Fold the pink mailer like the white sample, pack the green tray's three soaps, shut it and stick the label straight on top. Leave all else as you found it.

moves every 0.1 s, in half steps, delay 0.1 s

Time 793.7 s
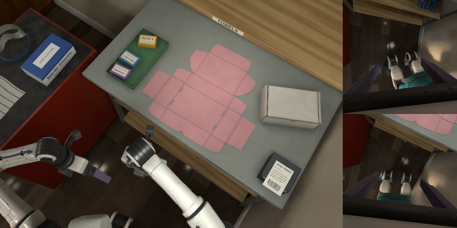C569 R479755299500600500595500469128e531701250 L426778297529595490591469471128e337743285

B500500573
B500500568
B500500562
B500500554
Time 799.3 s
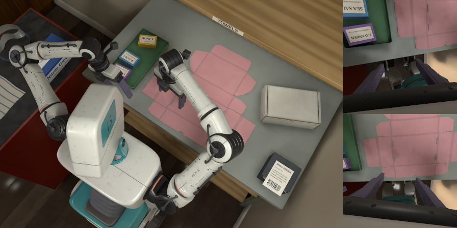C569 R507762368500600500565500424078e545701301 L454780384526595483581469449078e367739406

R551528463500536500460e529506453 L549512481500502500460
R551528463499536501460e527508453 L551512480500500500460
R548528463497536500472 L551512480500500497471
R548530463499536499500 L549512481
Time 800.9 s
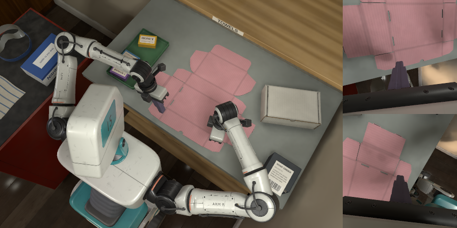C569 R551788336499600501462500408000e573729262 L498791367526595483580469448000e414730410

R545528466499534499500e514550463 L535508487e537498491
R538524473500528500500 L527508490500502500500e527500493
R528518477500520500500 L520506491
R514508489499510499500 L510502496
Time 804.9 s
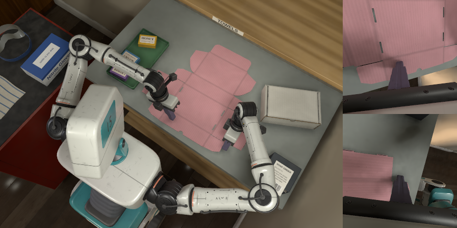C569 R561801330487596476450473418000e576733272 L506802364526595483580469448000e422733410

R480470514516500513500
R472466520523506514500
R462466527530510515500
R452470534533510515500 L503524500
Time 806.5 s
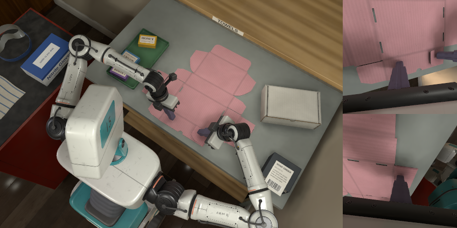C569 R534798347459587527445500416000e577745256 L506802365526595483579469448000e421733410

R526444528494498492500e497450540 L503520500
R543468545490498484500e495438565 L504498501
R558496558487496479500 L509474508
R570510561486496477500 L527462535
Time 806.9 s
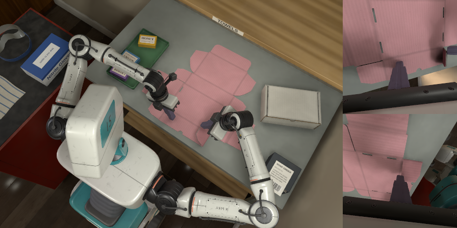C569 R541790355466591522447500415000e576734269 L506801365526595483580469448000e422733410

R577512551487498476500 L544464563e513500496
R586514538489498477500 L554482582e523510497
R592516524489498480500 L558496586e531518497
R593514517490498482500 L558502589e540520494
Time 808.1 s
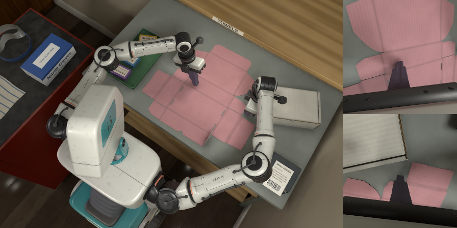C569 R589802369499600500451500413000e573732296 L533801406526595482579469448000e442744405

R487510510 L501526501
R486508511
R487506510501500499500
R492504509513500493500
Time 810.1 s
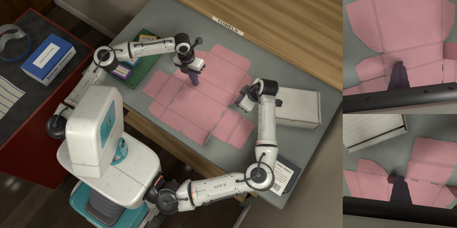C569 R572790380478595523444507417000e574735292 L533802406527595483579469448000e442744405

R453536536504496527500e503526520
R465542527507498521500e507526507
R476540518509500517500e510528496
R484536513
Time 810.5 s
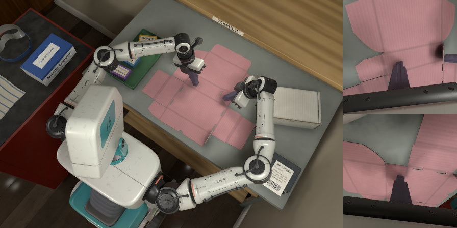C569 R563796386460588525446500416000e576741295 L533802406527595483579469448000e442744405

R490532510503500503500
R494520506
hold
hold
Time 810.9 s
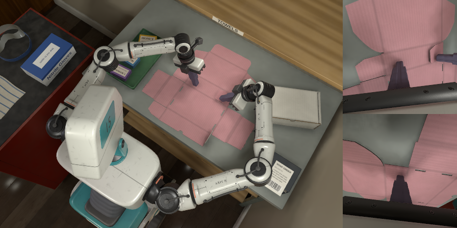C569 R561799387459587528445501416000e576742294 L533802406527595484579469448000e442744405

R496506504
R496490504
R496468504
R497452500499500499540 L501522499
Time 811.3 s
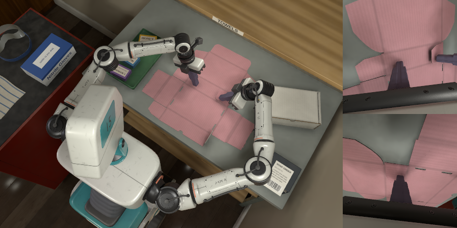C569 R560796387458587527446500416000e576741295 L533802406527595483579469448000e442744405

R486458486496500493540 L501504499
R470474470490500487540 L499484501500500503500
R460492461489502483540e493464476 L477468514504502507500
R453506456487500482540e491466477 L453460527509504511500
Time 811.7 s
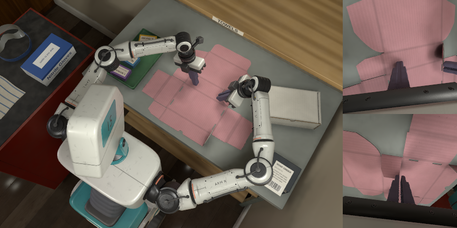C569 R555790382466591523445500416027e574734292 L532798408524596484580472447000e442742404

R453514454487500482539 L434480541513504516500
R457520455487500482500 L424502548514504520500e470478510
R463524458487500484500 L418512551514506523500e470480510
R467524462489500486500 L424510548516506521500
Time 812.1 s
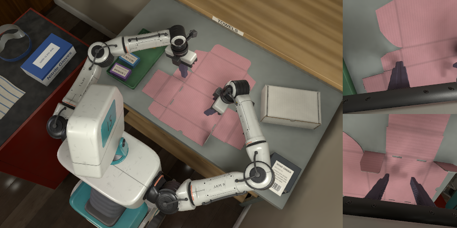C569 R545794372479597514445501416066e573729288 L516797417510599493581488442000e436737406

R474520472491500489500 L438508540511504517500
R483514480493498493500 L456506527507504513500
R493506490497498497500 L477504514504502507500
R497502497 L493502504
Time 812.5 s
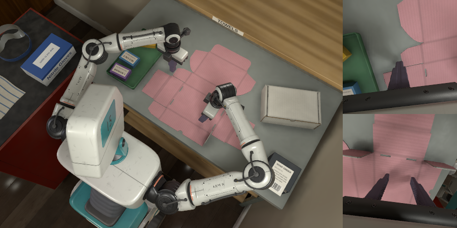C569 R542797367486599510446500416066e572727289 L506798423501600499580499440000e432736408

hold
hold
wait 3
R497502500
hold
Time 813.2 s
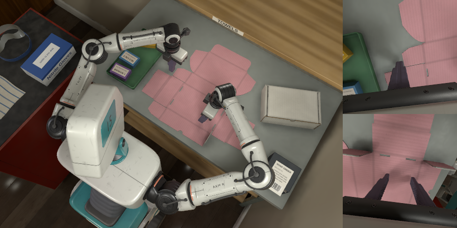C569 R541797367485598510446500416066e572728289 L505798424500600500580500440000e432736408

R500500500
hold
hold
R499520501500502500500 L500512500
R496538501 L500524503
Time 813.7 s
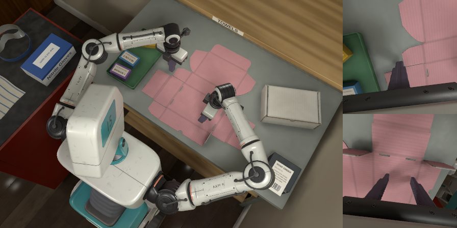C569 R541798367486598510445500416066e572728289 L505799423500600500580500440000e432737408

R497546500 L499528504500502500500
R497540500 L500522503
R497540500 L508514497
L516508493
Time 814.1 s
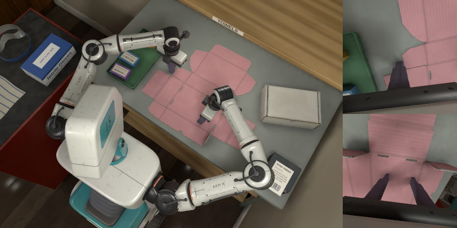C569 R541801367486598510445500416066e573729290 L505803424500600500579500439000e432739408

R497540500 L517508491
L516506493501500499500
L516504493513500490500
L514502494524500482500e456470507
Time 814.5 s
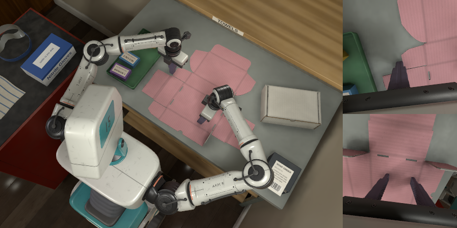C569 R541801367486599509445500416066e573729290 L506802423501600505580502440000e432738408

Re501506501 L514500494527502476500
L516500493525502477500
L516500493514496483500
L517498491501488490500
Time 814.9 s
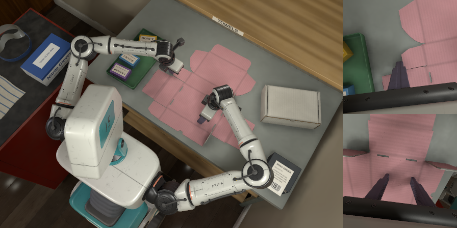C569 R541801367487599509445500417066e572728290 L506802423514596524581503442000e423732409

L516494493493486493500
L516488493493486493500
L518480490490494493500
L521470487484502490500
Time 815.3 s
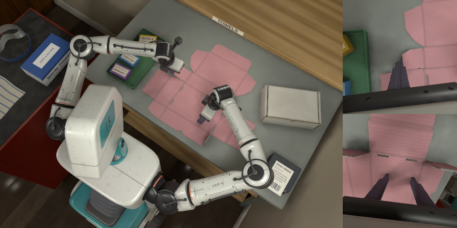C569 R541801367487599509445500417066e572728290 L507799423514596523587499450000e423732409

L530466481476508487500
L538466476470512487500
L552472467469512486500
L561482462469510486500
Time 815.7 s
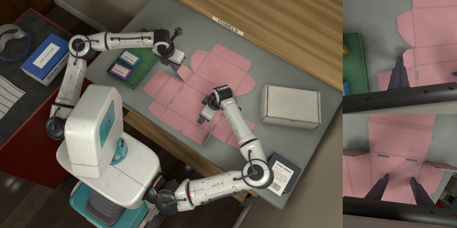C569 R541801367486599509444500417066e572728290 L513791418524597503582481447000e423734410

L561490462469508486500
L559502463469506486500e534528497
L556520466473506487500
L552534470479504485500
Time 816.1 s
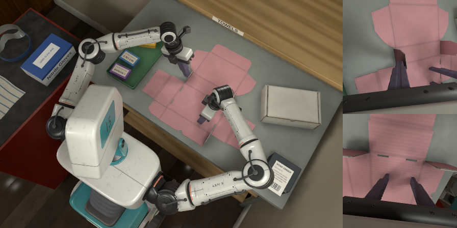C569 R541801367486599509444500417066e572728290 L526791410533592481577462449000e431741409

L540542477484502485500
L530542484489500486500
L520538491
L513528496497500497500
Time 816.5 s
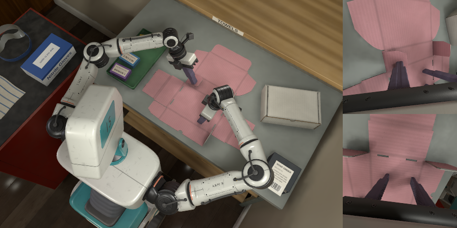C569 R541801367486599509444500417066e572728290 L532799406541587473572450452000e431749411

L508496497
L504470496
L486452486503498506500e489458494
L460450475506498508500
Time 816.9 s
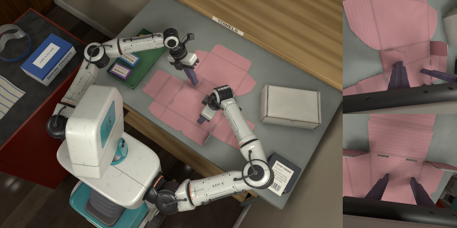C569 R541801367486599509444500417066e572728290 L531793404541587473573451452000e431745411

L438474461509498514500
L422502454510498518500
L415514455510498521500
L408516462511496523500e456464499
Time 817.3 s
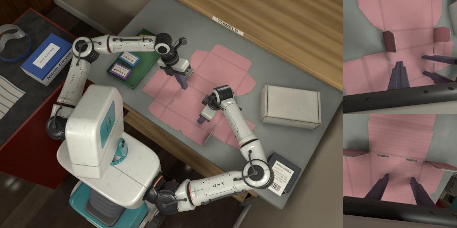C569 R541801367486599509444500417066e572728290 L515791394531593481579464450000e421737412

L404518469514496525500e460462495
L401518475516498527500e466468494
L400518479513498527500e466472494
L401518481513496527500
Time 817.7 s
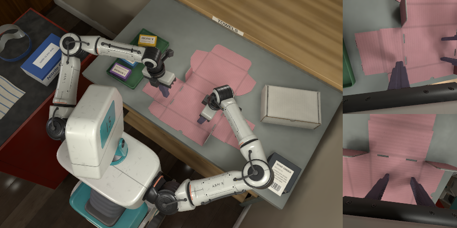C569 R541801367486599509444500417066e572728290 L494794387514599493585484449000e412730411

L415524483513496524500
L433532488510498518500
L462538496504500513500
L489538500
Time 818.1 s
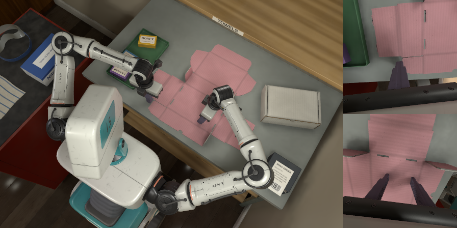C569 R541801367486599509444500417066e572728290 L479800384501600500587499450000e408728410

L507526496
L516512493
L517508491
L517506491497500500500
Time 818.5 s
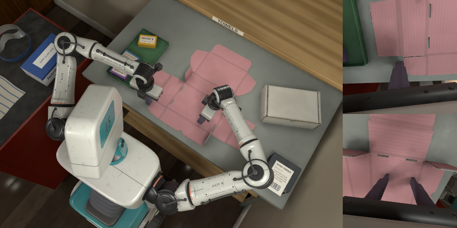C569 R541801367487599509444500417066e572728290 L479803383499600501587501451000e411729410

L514504494484500507500
L514502494472500514500
L514500494466500517500
L514500494470500516500e531522503
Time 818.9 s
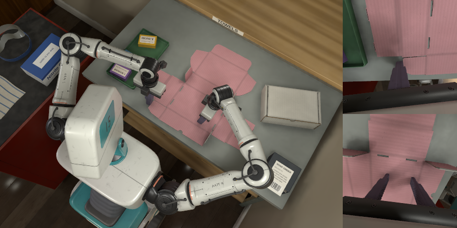C569 R541801367487599509445500417066e572728290 L480802383488598486587503450000e415733411

L514502494480498509500e520512500
hold
hold
hold
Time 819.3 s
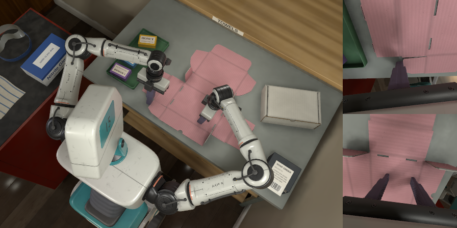C569 R541801367487599509445500417066e572728290 L480802383483596478587504450000e418734411

L517502494496506493500
L517498494494514492500
L516494493493518493500
L516488493494516492500
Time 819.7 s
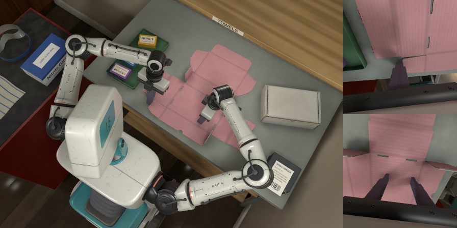C569 R541801367487599509445500417066e572728290 L480801383483596478582502443000e418735411

L518480490496508487500
L521472487494500483500
L530466481494494475500
L538464476496490467500
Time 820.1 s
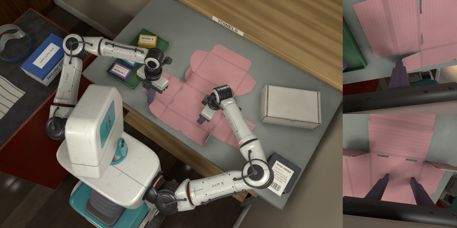C569 R541801367487599509445500417066e572728290 L482795382493597478581492442000e414733412

L552468467496492465500
L561478462496492465500e482492499
L561488464497492466500
L559500463498494467500
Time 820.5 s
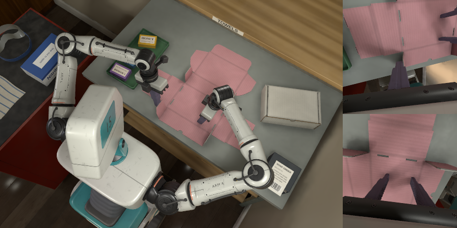C569 R541801367486599509445500417066e572728290 L493790374520595477580471447000e409732412

L556520466496496470500
L551534469494498475500
L538540479491498480500
L530540484490500484500
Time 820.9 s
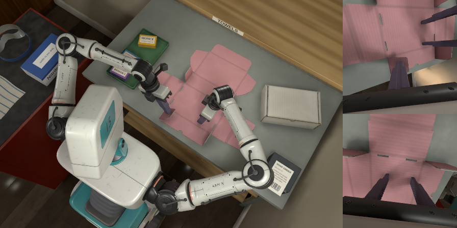C569 R541801367486599509445500417066e572728290 L503795367538589475574455450000e409737414

L520538491493500490500
R497536500 L513530496
R496516501 L508500500e506492497
R489494506501500504500 L506476497
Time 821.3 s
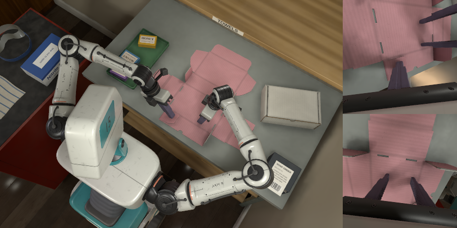C569 R541801367487599509445500417066e572728290 L506799366542587473572450452000e409739415

R463482523510500513500 L496452487497500506500
R441476540517500523500 L476442476499500513500
R432484546520500528500 L459466459499502521500
R434496547520500528500 L446498449499502527500
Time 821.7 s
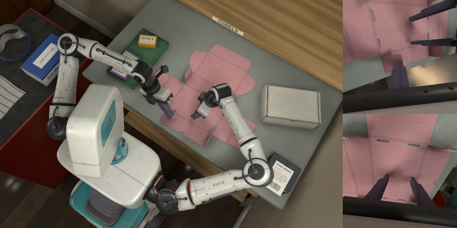C569 R530798374473595518444500417066e573730291 L502790360534590471576456452000e411733412

R444512540517500523500e507520510 L433514468496502527500e501484493
R458526528511500517500 L431514496497502523500
R476536516 L451512519499502516500
R492540506503500503500 L476508527499502510500
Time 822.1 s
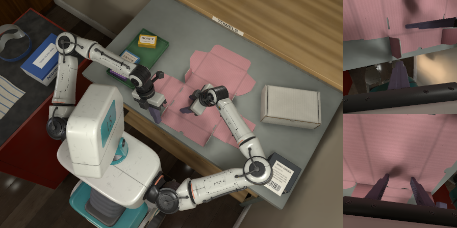C569 R521800381461588526444500417066e574734293 L489792358518594470582468452000e409731412

R497540500 L493506521499500504500
hold
hold
hold
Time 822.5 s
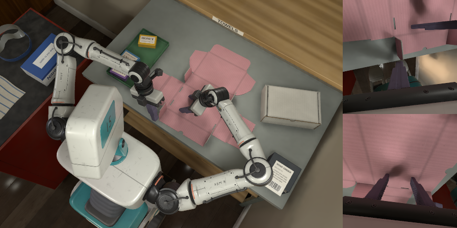C569 R521801381460588527444500417066e575735293 L487793360517594469582470452000e408733412

hold
hold
L503502506
L504502507
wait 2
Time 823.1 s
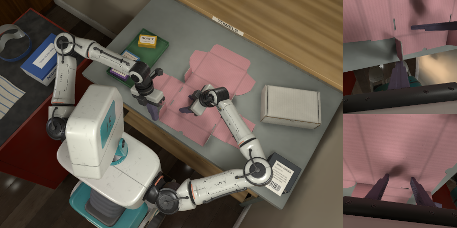C569 R521801381460588527444500417066e574735293 L488793360517594469582470452000e408733412

hold
L511496511500498500500
L520490520501496499500
L520484523503498497500
L521482530506498497500
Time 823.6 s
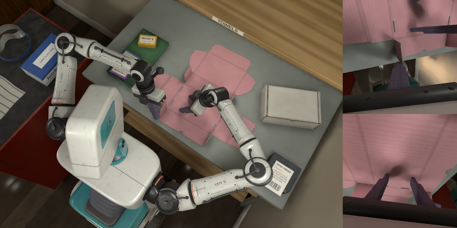C569 R521801381460588527444500417066e574735293 L490791362518594470583469453000e409732412

R497540500 L526482537507498496500
L528484542508498494500
L531490548508498494500
L533496549508500494500
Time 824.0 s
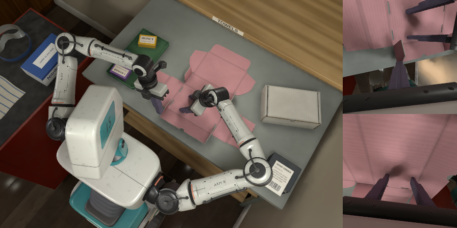C569 R521801381460588527444500417066e574735293 L494786367520594474582469452000e411731411

L531506551510500496500e507494496
L528516548510498496500
L526524542508498497500
L523530537507498499500
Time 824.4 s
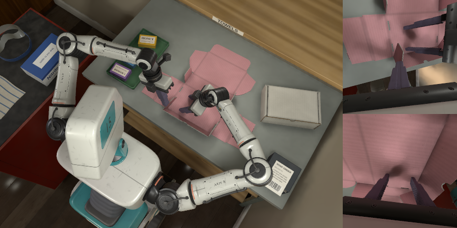C569 R521801381460588527444500417066e574735293 L500785376525595479580468450000e412730411

L516534530507500501500
L511530523506500503500
L511506520
L517480525503500503500
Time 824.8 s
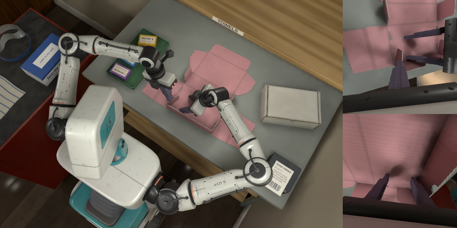C569 R521801381460588527444500417066e574735293 L504786381527595482580468449000e414731411

L537462548504500499500
L550464572507500496500e532488487
L557482590510500493500e535496490
L558496600513500493500e537506491
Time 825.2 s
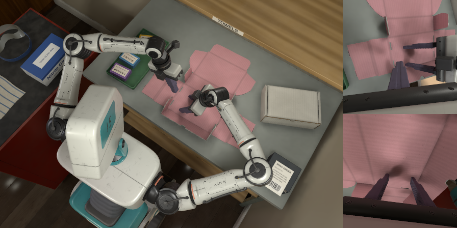C569 R521801381460588527444500417066e574735293 L514779395529595487579469447000e421729408

L558504606513500493500e542512491
L560504604511500491500e547514490
L560504604511498491500e554516486
L558512600511498491500e556520483
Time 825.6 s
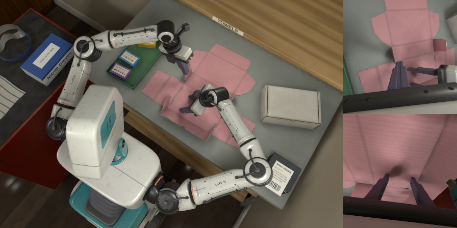C569 R521801381460588527444500417066e574735293 L524778414533594494578469445000e432733406

L547542578510500493500
L529570551508500494500
L507568516
L490548487
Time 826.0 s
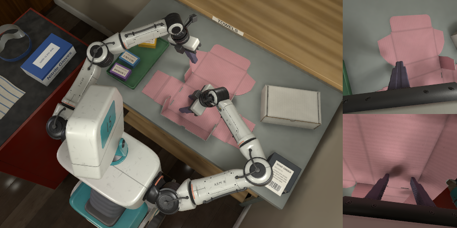C569 R521801381460588527444500417066e574735293 L532788427536593499577470443000e436739407

L482520473
L482500473
L484486476501500499500
L484484473e477476500
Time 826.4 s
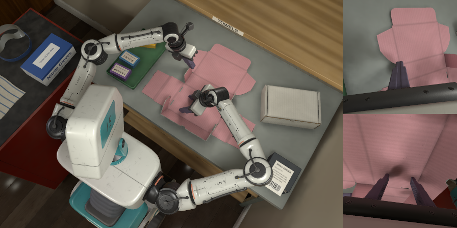C569 R521801381460588527444500417066e574735293 L529790423538592501576469443000e429738409

L480484466501502501500e476474499
L477486460501502501500
L474492455
L474500452499502501500
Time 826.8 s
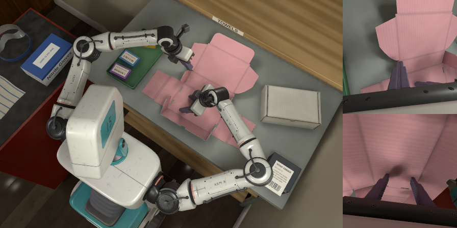C569 R521801381460588527444500417066e574735293 L525785416540592505576470442000e423733410

L476508453
L476518456499502501500
L479526462500502503500
L481530468500502503500
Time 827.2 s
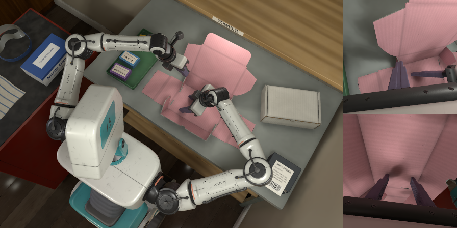C569 R521801381460588527444500417066e574735293 L520784407542591506575469442000e417731410

L486534477500500503500
R499536499497500497464 L487534487e494496500
R506518494 L492530497500500506500e499496499
R514494489
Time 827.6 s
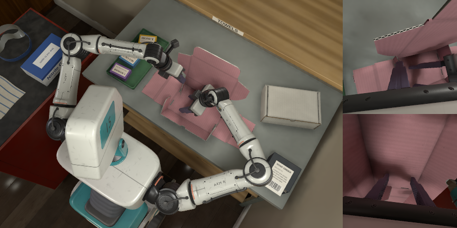C569 R521801381460588527444500417066e574735293 L517786401543590506574468441000e414730410

R534466474494500492500
R549436464491498483500
R558432456487498476500e484454473
R565440449484500473500e482452476 L500522508
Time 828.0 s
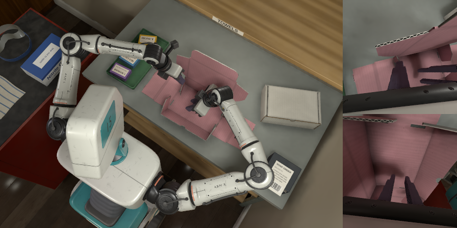C569 R528791375468592522445501416030e573729288 L517786401543590506574468441000e414730410

R569444445481500470500
R569450439481500470500
R562468429483500472500
R556486421484500473500
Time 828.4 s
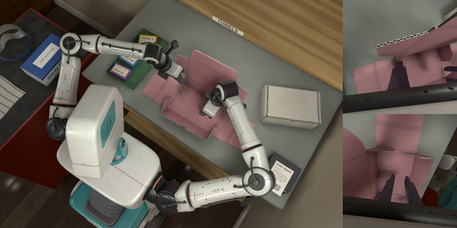C569 R542780362488599511445503416030e571723281 L517786401543590505574468441000e414730410

R539500429487500479500e496492462
R525506449489500486500
R513506473
R506504491497500497500
